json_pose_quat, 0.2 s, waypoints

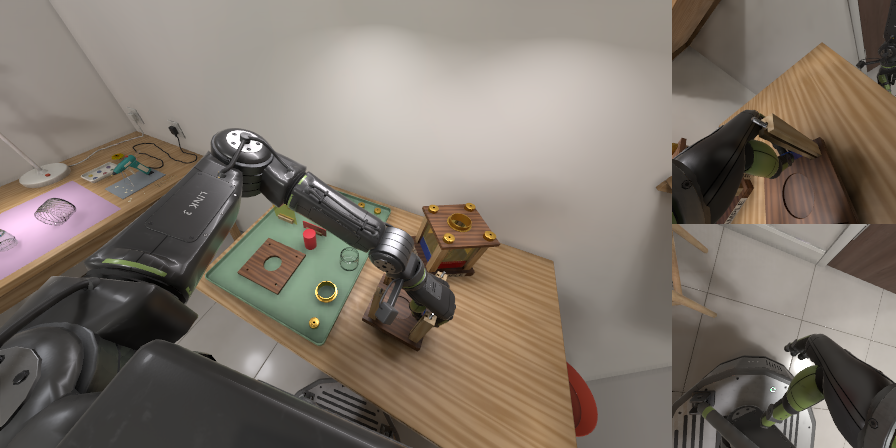R -63 -312 445, 37 52 -77, -37 -67 -64, 96, tips 15 -12 123, 21 106 124, 4 106 125, -13 107 122, -28 104 102. L 328 -103 908, 3 -3 -100, 5 100 -3, 0, tips 15 -39 124, 25 -51 125, 7 -53 125, -10 -43 56, -22 -42 51. Base. Head 19 48. Camera 95 24 1423, 63 22 -74, 32 -95 0
{"right": {"position": [-0.063, -0.312, 0.445], "rotation": [0.320, -0.907, 0.248, -0.118], "gripper": 0.096, "thumb": [0.015, -0.012, 0.123], "index": [0.021, 0.106, 0.124], "middle": [0.004, 0.106, 0.125], "ring": [-0.013, 0.107, 0.122], "little": [-0.028, 0.104, 0.102]}, "left": {"position": [0.328, -0.103, 0.908], "rotation": [0.014, 0.026, 0.999, -0.016], "gripper": 0.000, "thumb": [0.015, -0.039, 0.124], "index": [0.025, -0.051, 0.125], "middle": [0.007, -0.053, 0.125], "ring": [-0.010, -0.043, 0.056], "little": [-0.022, -0.042, 0.051]}, "base": [0.000, 0.000, 0.000], "head": [0.329, 0.837]}

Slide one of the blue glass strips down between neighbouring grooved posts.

{"left": {"position": [0.328, -0.103, 0.909], "thumb": [0.017, -0.042, 0.123], "index": [0.024, -0.049, 0.125], "middle": [0.006, -0.050, 0.124], "ring": [-0.011, -0.042, 0.056], "little": [-0.021, -0.042, 0.051]}}
